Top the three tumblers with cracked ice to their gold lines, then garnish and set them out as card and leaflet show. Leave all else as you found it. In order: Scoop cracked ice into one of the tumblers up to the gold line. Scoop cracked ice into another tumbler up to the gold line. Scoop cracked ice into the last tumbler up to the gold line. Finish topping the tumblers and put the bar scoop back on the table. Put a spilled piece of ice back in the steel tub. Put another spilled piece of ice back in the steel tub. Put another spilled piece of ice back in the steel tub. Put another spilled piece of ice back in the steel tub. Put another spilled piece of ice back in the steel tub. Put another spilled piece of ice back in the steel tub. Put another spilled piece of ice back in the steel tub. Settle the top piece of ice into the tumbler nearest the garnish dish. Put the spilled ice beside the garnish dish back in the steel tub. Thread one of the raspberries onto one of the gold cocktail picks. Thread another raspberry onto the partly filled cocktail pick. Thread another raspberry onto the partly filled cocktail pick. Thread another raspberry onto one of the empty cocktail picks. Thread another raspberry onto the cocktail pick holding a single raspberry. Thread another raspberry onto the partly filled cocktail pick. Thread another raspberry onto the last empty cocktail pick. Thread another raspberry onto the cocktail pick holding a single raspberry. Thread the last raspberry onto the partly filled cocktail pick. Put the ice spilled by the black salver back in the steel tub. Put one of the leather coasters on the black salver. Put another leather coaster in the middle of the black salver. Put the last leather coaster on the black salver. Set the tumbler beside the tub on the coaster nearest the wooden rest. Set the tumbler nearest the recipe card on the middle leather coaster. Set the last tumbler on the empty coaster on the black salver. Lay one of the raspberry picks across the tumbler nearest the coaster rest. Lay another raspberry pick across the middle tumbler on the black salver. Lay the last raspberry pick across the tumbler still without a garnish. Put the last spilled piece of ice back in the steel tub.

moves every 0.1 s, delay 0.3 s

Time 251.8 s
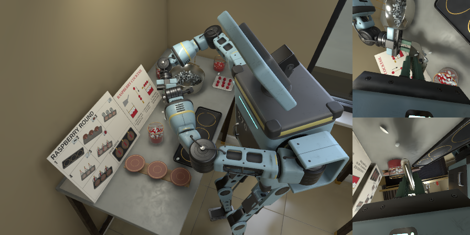C547 R491749505511555418599499513015e552685567 L493725492491571570509571430007e524690380

hold
hold
hold
hold
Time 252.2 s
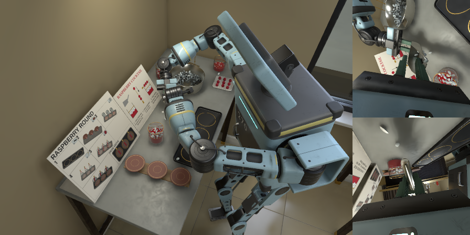C547 R491749505511555418599499513015e552685567 L493725492491571570509571430022e524690380

L500498499
L500495496
L501491492
L502485487
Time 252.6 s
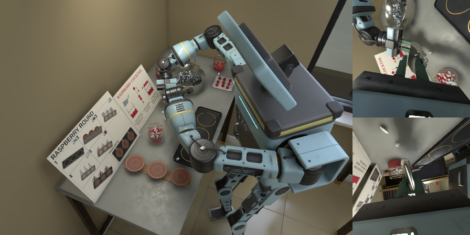C547 R491749505511555418599499513015e552685567 L493725492491571570509571430022e524690380

L502481484
L502482484
L502486488e498490487
L501493494
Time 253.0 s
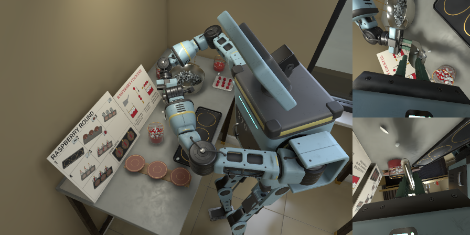C547 R491749505511555417599499513015e552685567 L494720487491571570509571430022e524688377

hold
hold
hold
hold
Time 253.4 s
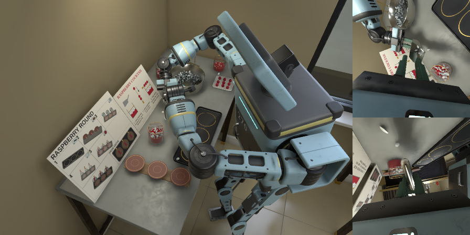C547 R491749505511555418599499513015e552685567 L495715483491571570509571430022e523685371

hold
hold
hold
hold
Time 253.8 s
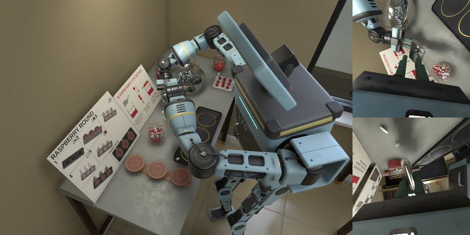C547 R491749505511555418599499513015e552685567 L495715483491571570509571430022e523685371

hold
hold
hold
hold
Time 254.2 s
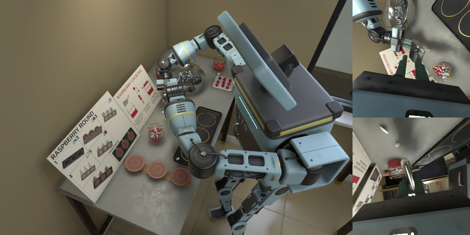C547 R491749505511555418599499513015e552685567 L495715483491571570509571430022e523685371

hold
hold
hold
hold
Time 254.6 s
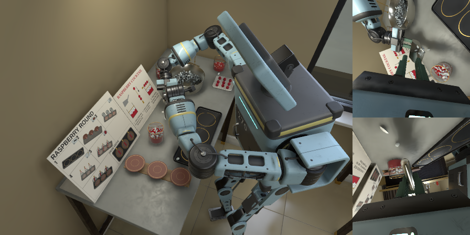C547 R491749505511555418599499513015e552685567 L495715483491571570509571430022e523685371

hold
hold
hold
hold
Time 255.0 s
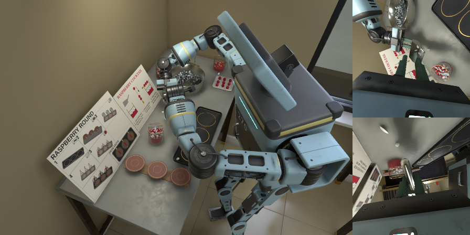C547 R491749505511555418599499513015e552685567 L495715483491571570509571430022e523685371

hold
hold
hold
hold
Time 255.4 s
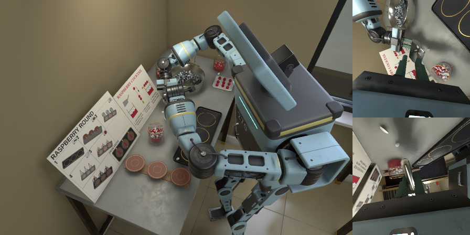C547 R491749505511555418599499513015e552685567 L495715483491571570509571430022e523685371

hold
L500500500500500500504
L501502499501498498500
L503505497501495495500
